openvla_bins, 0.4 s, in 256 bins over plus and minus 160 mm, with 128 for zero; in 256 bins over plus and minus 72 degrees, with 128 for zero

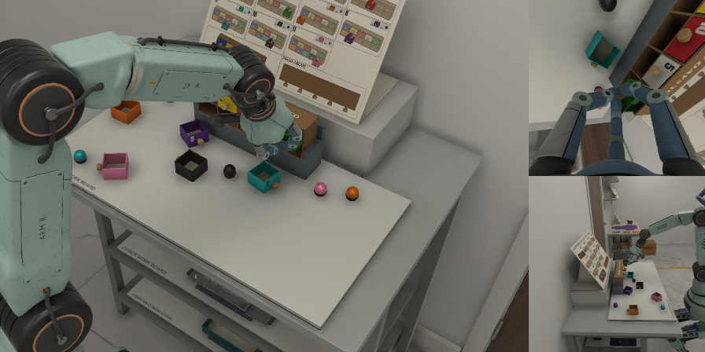R 27 -59 1215, 23 39 89, 52 -83 22, 5, tips 0 -4 145, 13 6 146, -11 5 146. Base. Camera 1732, 3 -71 -70

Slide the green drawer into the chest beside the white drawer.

140 116 142 128 128 128 0 128 128 128 128 129 128 128 128 128 128 128 128
